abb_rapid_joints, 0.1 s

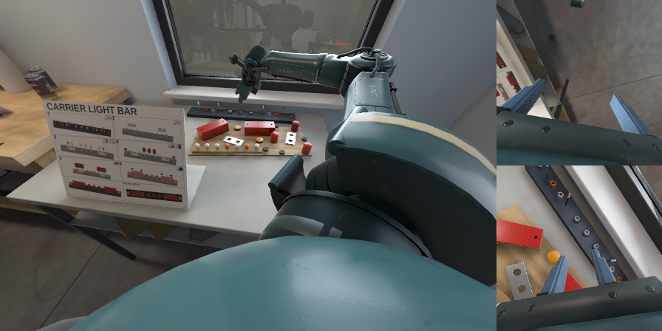R joints 118 79 -121 83 -110 56 -1, 535 -605 172, 54 -33 -77, 9 -89 45, 40. L joints 124 42 -108 88 114 -97 44, 482 231 285, 0 0 -100, 0 100 0, 110. Torso joints 344. Base. Head -52 46. Camera 79 -63 473, 43 -55 -72, -78 -62 0
T_ROB_R: MoveAbsJ [118.1,79.0,-121.1,83.4,-110.3,55.9,-1.5], vmax, fine, tool0;
T_ROB_R: g_MoveTo 39.6;
T_ROB_L: MoveAbsJ [124.0,42.1,-107.8,88.2,114.5,-96.7,43.6], vmax, fine, tool0;
T_ROB_L: g_MoveTo 110.0;
Set_torso [344.0];
Set_base [0.0,0.0,0.0];
Set_head [-51.5,45.8];

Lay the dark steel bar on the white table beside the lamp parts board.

T_ROB_R: MoveAbsJ [109.7,73.2,-120.8,70.6,-107.9,42.9,14.0], vmax, fine, tool0;
Set_base [-0.1,0.2,0.0];
